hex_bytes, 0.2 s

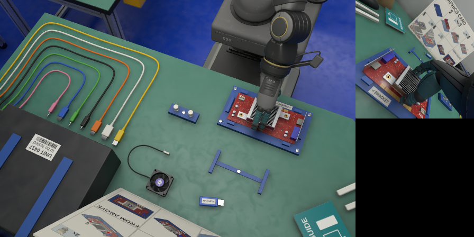R 150 767 371, 0 100 0, -44 0 -90, 64, tips 12 1 105, 20 78 106, 6 78 105. Base. Camera 801, -7 90 43, 100 8 0

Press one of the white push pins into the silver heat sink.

7F180777F8008008002A680081D8018007ED8008007E4801800800800
